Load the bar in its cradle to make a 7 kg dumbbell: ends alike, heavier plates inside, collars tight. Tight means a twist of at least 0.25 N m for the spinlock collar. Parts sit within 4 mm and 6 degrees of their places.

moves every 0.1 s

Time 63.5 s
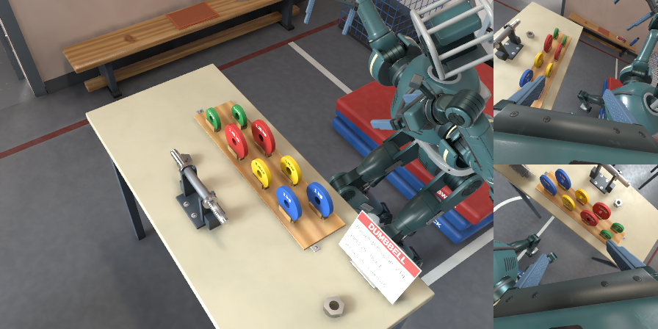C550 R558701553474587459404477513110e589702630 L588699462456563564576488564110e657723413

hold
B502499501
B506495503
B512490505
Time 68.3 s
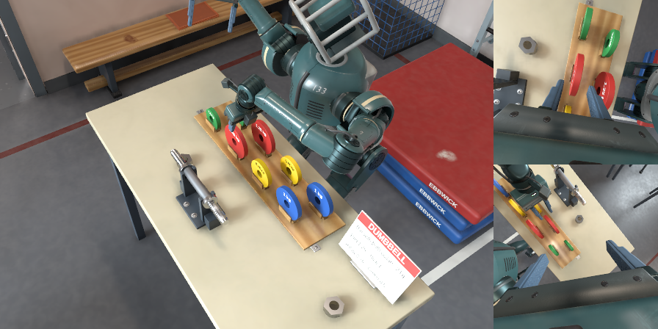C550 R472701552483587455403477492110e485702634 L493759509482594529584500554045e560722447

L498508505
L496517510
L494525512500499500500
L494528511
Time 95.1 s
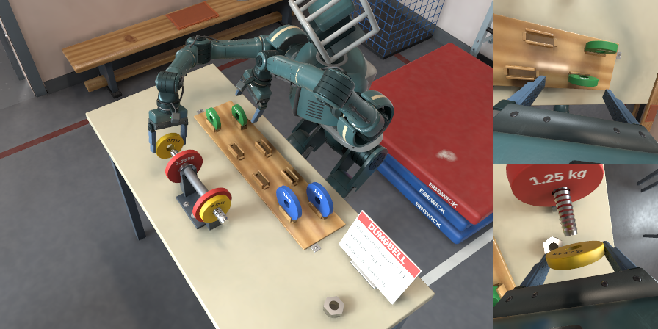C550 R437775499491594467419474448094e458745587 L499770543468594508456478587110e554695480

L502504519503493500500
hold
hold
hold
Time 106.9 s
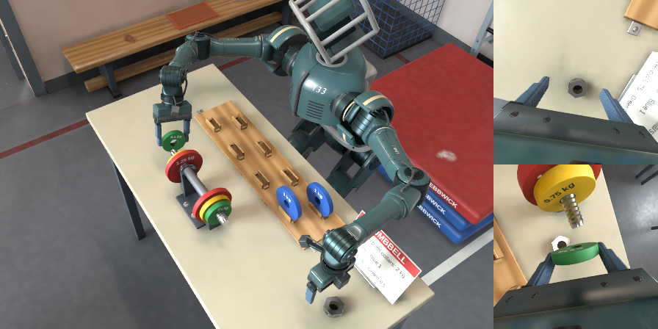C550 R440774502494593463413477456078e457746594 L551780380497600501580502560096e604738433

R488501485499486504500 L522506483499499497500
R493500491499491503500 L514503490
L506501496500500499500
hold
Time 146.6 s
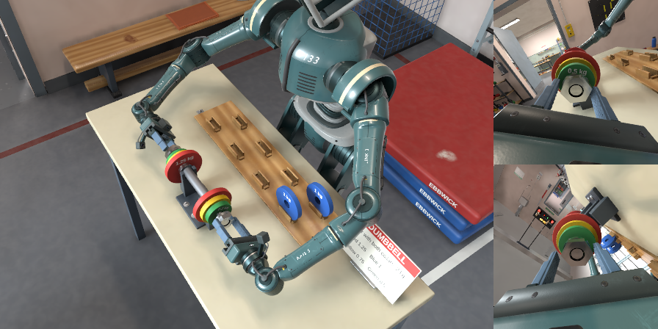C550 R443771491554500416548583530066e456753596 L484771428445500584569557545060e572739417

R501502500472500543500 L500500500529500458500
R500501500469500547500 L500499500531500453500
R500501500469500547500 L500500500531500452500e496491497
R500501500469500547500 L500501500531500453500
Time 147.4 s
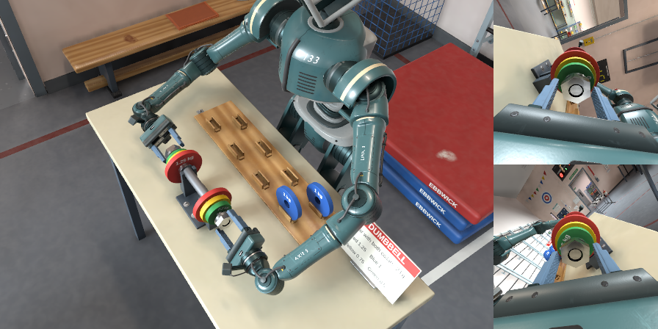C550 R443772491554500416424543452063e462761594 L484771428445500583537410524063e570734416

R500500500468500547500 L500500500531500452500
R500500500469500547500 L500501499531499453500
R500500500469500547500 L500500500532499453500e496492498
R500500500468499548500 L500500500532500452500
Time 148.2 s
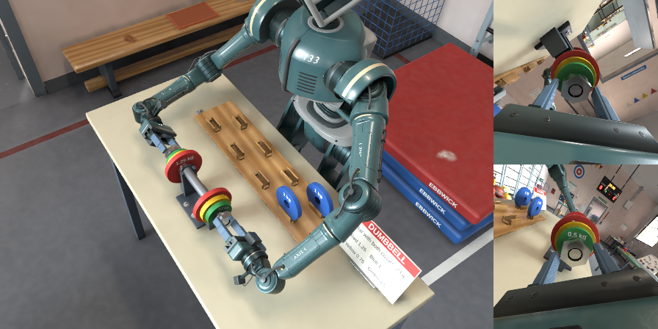C550 R443772491554500416441429462063e466767590 L484771428444501583441429461063e568729415

hold
R500500500501500499475 L500500500500500501476
R500500500501500498500 L500500500499500502500
R500500500504500494500 L500500500496500506500
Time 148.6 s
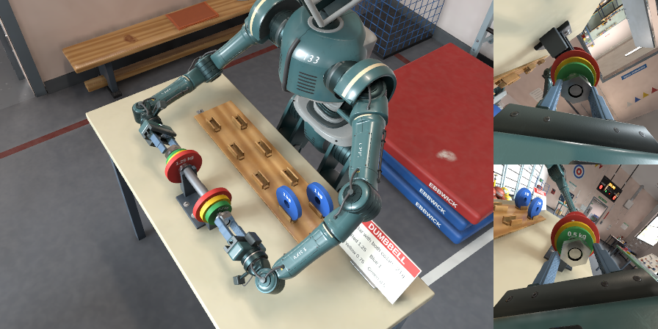C550 R443772491554500416440431461063e466766590 L484771428444500583443427462049e568729415

R501500500515500477500 L500500500484500523500
R501500500527500460500 L500500501473500540500e504504500
R500500500533500451500 L500500501467500549500
R500499500535500449500 L500500501466500551500
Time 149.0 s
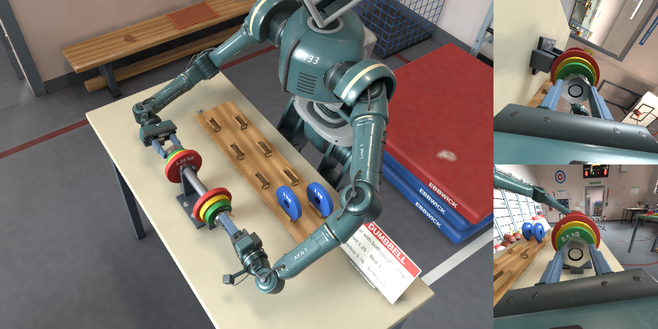C550 R443772491554500416416493446048e464765591 L483771429444500583495400497048e569731415

R500499499534500449500 L501500501466500550500e503506500
R500499499534500450500 L501501501466500550500
R500499499535500450500 L500501501465500550500
R499499499535500449500 L500501501465500550500
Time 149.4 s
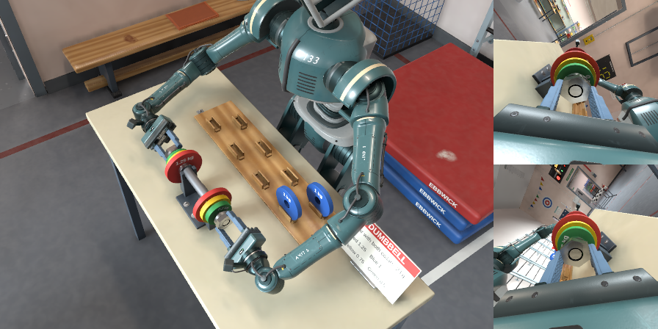C550 R443772491554500416443573463048e461761593 L483771429444500583561432541048e571734416

R499499499535500449500 L500501501465500550500
R499499499535500449500e490486504 L500501501465500550500e504505501
R499500499534500450500 L500501501465500550500
R499500499535500450500 L500501501464500551500
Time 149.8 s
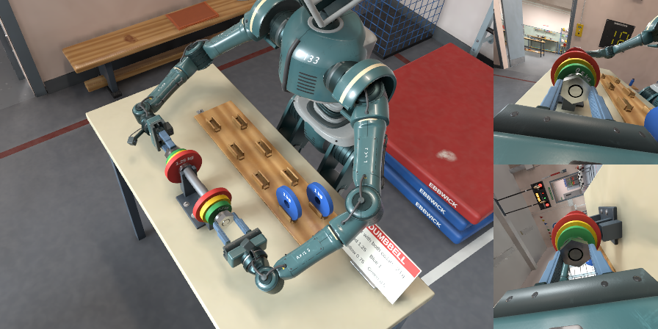C550 R443772490554500416503600501048e458756595 L484771429444500583583503556048e572737417

R499500499535500450500 L499501500465500550500
R499500499533500452500 L499501500467500547500e503505502
R499500499521500470500 L499501500479500530500
R499501500508500489500 L499501500492500511500
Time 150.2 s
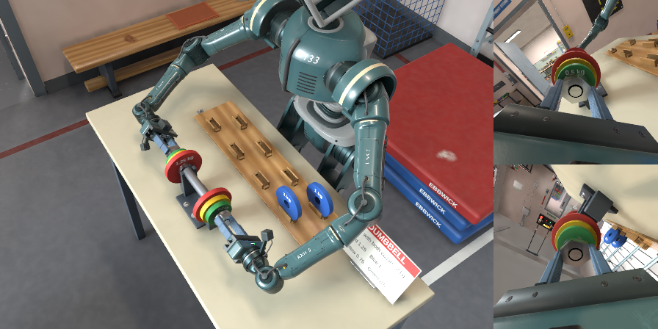C550 R443772490554500416559571538048e455753596 L484771429444500583559570539048e573740417

hold
hold
R499501500493500511515 L499501499507500489515
R499501500485500524500 L499501499515500477500
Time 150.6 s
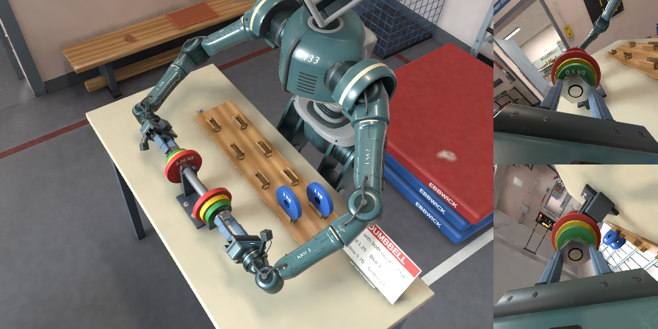C550 R443772490554500416557574536048e456753596 L484771429444500583561568541048e573740417

R499501500477500536500 L499501499523500465500
R501501499472500543500 L499501499528500456500e496491497
R500501500469500547500 L499501500531500452500
R500500500468500548500 L499501500532500451500
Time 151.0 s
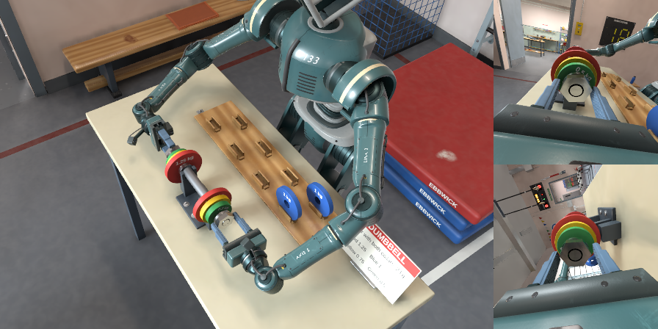C550 R443772490554501416494600497063e458757595 L483771429445501583583495555063e572737417

R500500500468500547500 L499500500532500452500
R500500500468500548500 L500500499532500452500e494491498
R500500499469500547500 L500500500532500452500
R500500500469500547500 L500500500532500452500
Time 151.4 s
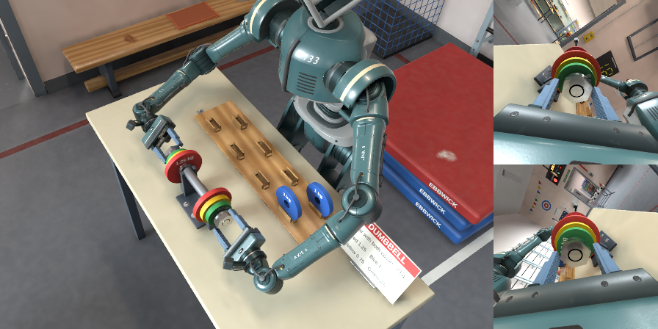C550 R443772490554501416434562458063e461761594 L483771429445501584552422535063e570734416

R500500500468500548500 L500500500532500452500
R500500500468500548500 L500500499531500453500e495492499
R500500500468500547500 L500500500531500452500
R500500500468499547500 L500500500531499453500
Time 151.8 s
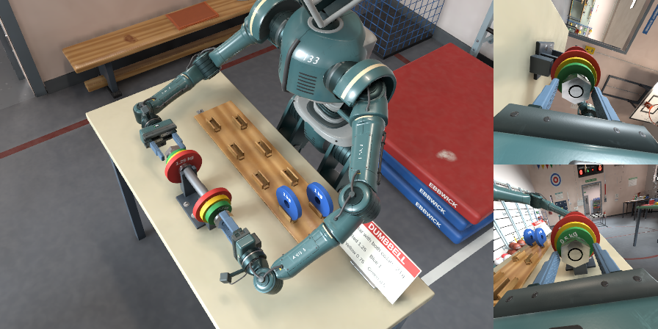C550 R443772490553500415416484447063e464765592 L483771429445501584487401492063e568732415

R500500500468499547500 L500500500532499453500
R500500500471500544500 L501500499530500456500e496493500
R500500500481500528500 L500500500519500471500
R500500500492500511500
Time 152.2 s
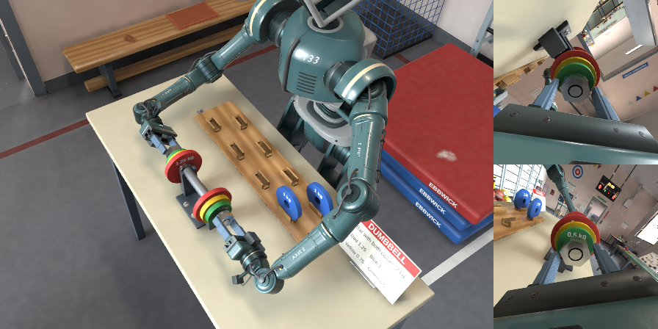C550 R443772490554500416439431461063e467767589 L483771429445500583443427462063e567729415

R500500500499500502500
hold
hold
R500500500501500498475 L500500500499500502475
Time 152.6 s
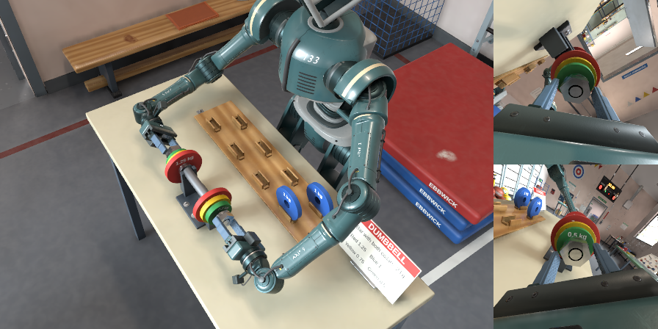C550 R443772490554500416440430462063e467767589 L483771429445500583442428462063e567729415

R500500500504500493500 L500499500496500506500
R500500500516500477500 L501499501485500523500
R500499500527500460500e492492507 L501499501473500540500
R500499500533500451500 L501499501467501549500
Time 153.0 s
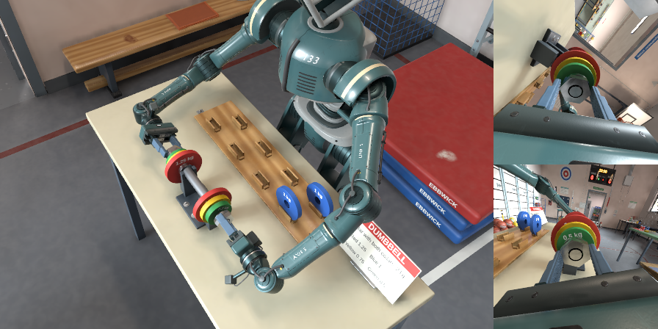C550 R443772490554500416419471448048e465766591 L483771429444500583476404485056e568730415

R500499500534500450500 L501500501466501550500e504505501
R500499499534500449500 L501500501466500551500
R500499499534500450500 L501500501466500551500
R500499499534500450500 L500500501466500551500e504506501
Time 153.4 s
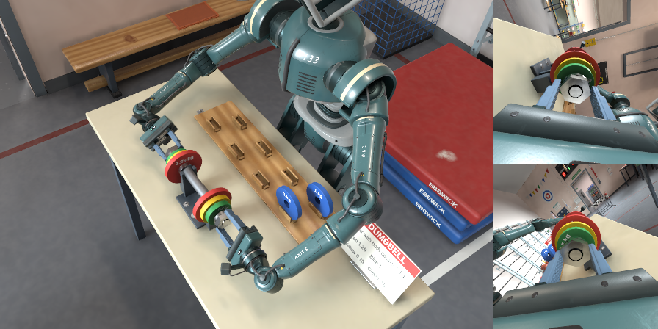C550 R443772490554500416430556455048e462762593 L483771429444500583547418532056e570733416

R500499499534500449500 L500501501466500551500
R500499499534500449500 L500501501466500551500
R500499499534500449500 L500501501466500551500
R500499499534500449500 L500501501466500550500e503507502
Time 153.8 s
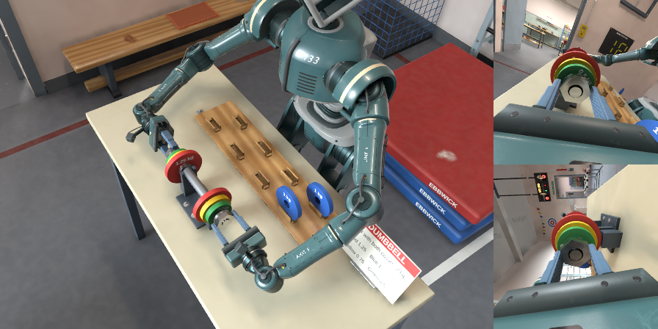C550 R443772490554500416483598490048e459758595 L483771429444500583582481555056e572737416

R500500499534500449500 L500501501466500550500
R500500499534500449500 L499501500466500550500
R500500499532500452500 L499501500468500547500
R499500500520500469500 L499501500480500531500
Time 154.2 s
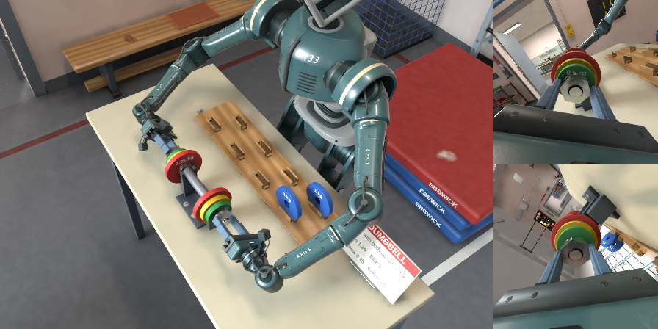C550 R444772490554500416557573537048e456753595 L483771430444500583561568541056e573740418

R499500500507500488500 L499501500492500512500
hold
hold
R499500500493500510515 L499501499508500488510e498495498
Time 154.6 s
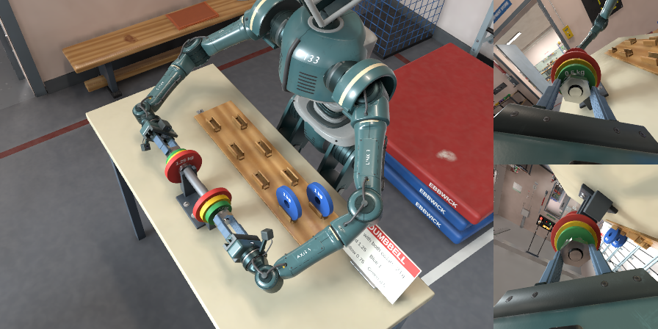C550 R444772490554500416559571538048e456753595 L483771430444500583559571539056e574741418

R499500500485500522500 L498501499516500475508
R500500500476499534500 L498500499524500463500
R501500500471499543500 L500499500529500456500
R501501500469500546500e505507498 L500499500531500454500
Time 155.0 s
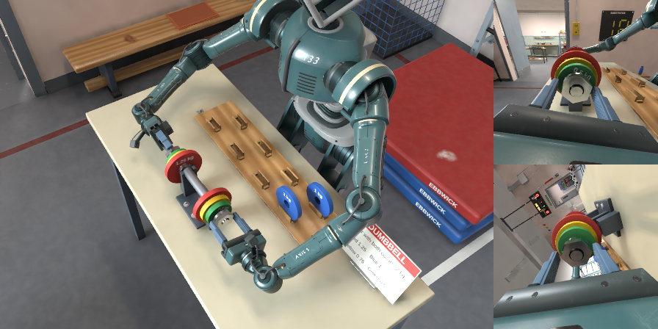C550 R443772490554500416512599508063e457756595 L483771430445501583583512555064e572738417

R501501500468500547500 L500500500532500453500
R500500500468500548500 L500500500532500452500e495490497
R500500500468500547500 L500501500531500452500
R500500499468500547500 L500500499531500452500
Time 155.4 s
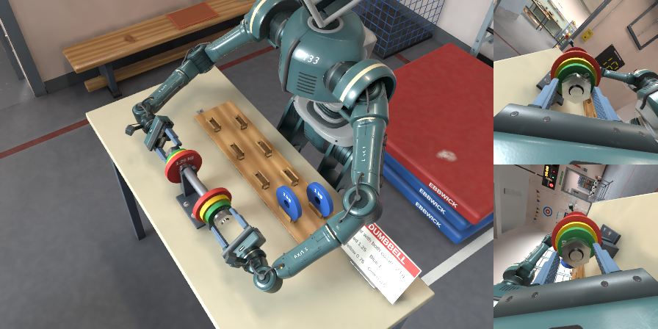C550 R443772490554500416447578466063e460759594 L483771430445501583563435542064e570735416

R500501500469500547500 L500500500532500453500
R500500500469500547500 L500500500532500453500e495492499
R500500500468499548500 L500500500532500452500
R500500500468499548500 L500500500531500452500
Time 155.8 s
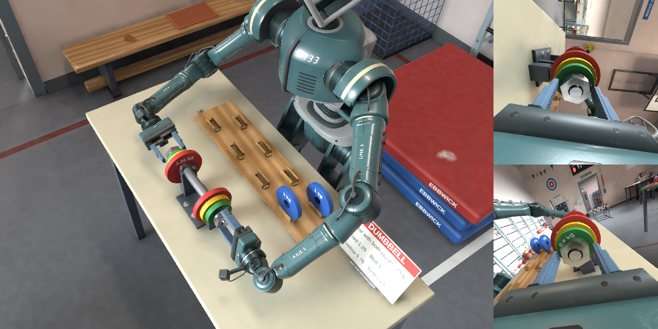C550 R443772490554501416416506446063e463763592 L483771429445500583502400502064e569732415

R500500500468500547500 L500501500531500453500
R500500500468500547500 L500500500532500452500e495492499
R500500499470499544500 L500500500530500455500
R500500499481500528500 L500500500519500472500
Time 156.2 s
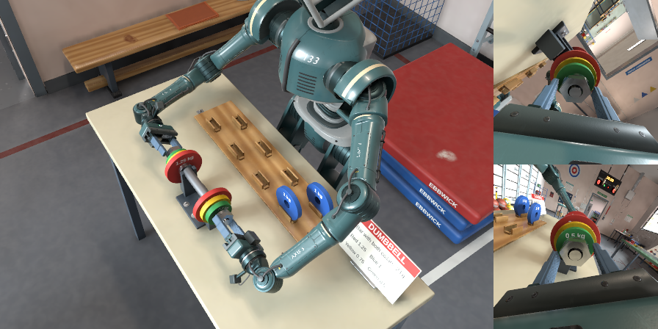C550 R443772489554501416437435459063e466767590 L483771430445500584443426463064e567729415

R500500500492500511500 L500500500507500489500
hold
hold
R500500500502500498476 L501501500499500502475
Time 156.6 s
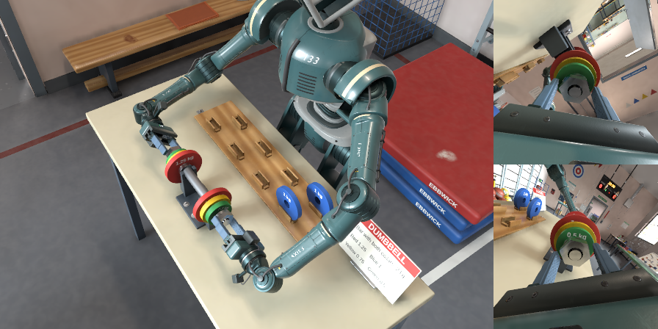C550 R443772490554500416439431461062e466767589 L483771430445500584441430461063e567729415

R501500500505500494500 L501501500496500507500
R501499500515500477500 L501500501485500523500
R501499500526500460500 L501500501473500540500
R500499500533500451500 L501500501467500550500e505505501
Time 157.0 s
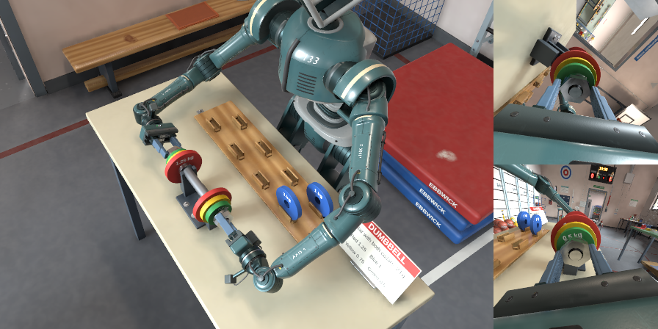C550 R444772490554501416419473448048e465766590 L483771430445500583475405484056e568731415

R500499499534500450500 L501500501466500552500
R500499499534501449500 L501500502466500552500
R500499499534501449500 L501501502467501552500
R500499499534501450500 L501501502467501551500e502508502
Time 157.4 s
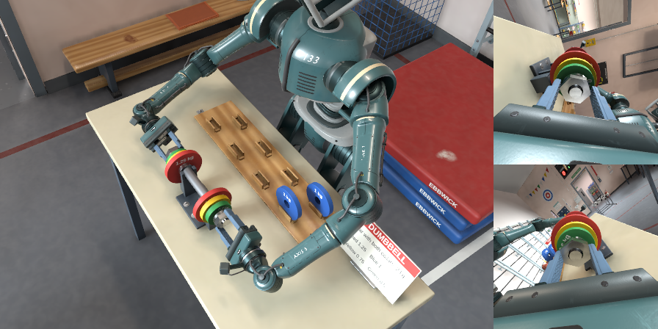C550 R444772489555500416426548452048e462762592 L483771430445501583538411526056e570734416

R500499499534501450500 L501501502467501552500
R500499499534501449500 L501501501466501552500
R500499499534501449500 L500502501466501552500
R500499499534501450500 L500502501466501552500e500508502
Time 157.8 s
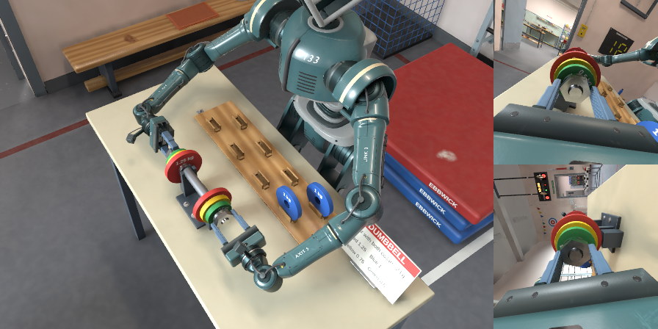C550 R444772489555500416485598490048e459758594 L483771430444501583581480555056e572737417

R500499499534501450500e490487505 L500502501466501551500
R500499499534500450500 L500502501466501551500
R500499499532500453500 L500502501468501548500
R499500499521500470500 L499502500479501530500
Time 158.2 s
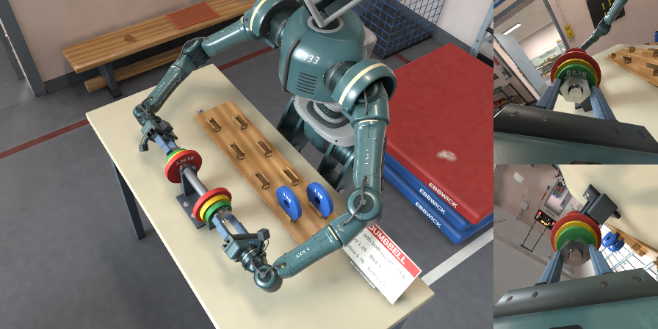C550 R444772489554500416558573537048e456753595 L483771430445500583561568541056e573740418

L499502500492501512500
hold
hold
L500500500500500500500
hold
